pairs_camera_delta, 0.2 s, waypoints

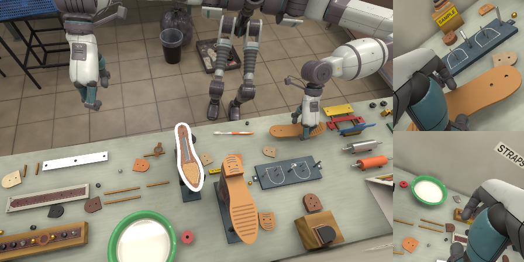R -269 -99 668, -3 51 86, -7 86 -51, 30, tips 24 24 133, 24 93 135, 9 54 92. L 433 -7 1013, -3 51 86, -12 -86 50, 33, tips 23 -21 139, 23 -95 140, 8 -54 84. Base. Camera 909, 3 -51 -86

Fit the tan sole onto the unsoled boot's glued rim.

R: position x=+0 y=+0 z=+0 grip=-1 thumb thumb_x=+0 thumb_y=+0 thumb_z=+0 index index_x=+0 index_y=+0 index_z=+0 middle middle_x=+0 middle_y=+0 middle_z=+0 | L: position x=+0 y=-1 z=-3 rotation rx=+0.0 ry=+0.1 rz=+0.0 grip=-15 thumb thumb_x=+1 thumb_y=-9 thumb_z=-2 index index_x=+1 index_y=+8 index_z=-2 middle middle_x=+0 middle_y=-1 middle_z=-2 | base forward=+0 left=+0 turn_left=+0.0
